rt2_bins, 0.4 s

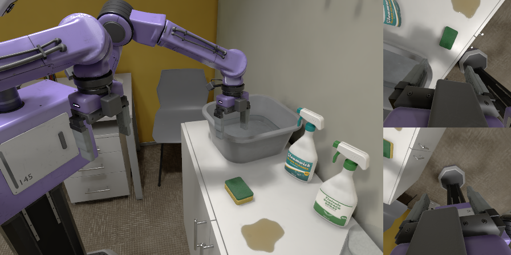R 357 35 378, 0 0 -100, 0 -100 0, 94. L 484 419 233, 11 -9 -99, -40 -91 4, 94. Camera 755 -267 712, -44 71 -54, 85 52 0

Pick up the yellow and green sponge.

0 128 128 128 128 128 128 0 141 125 70 127 115 96 0
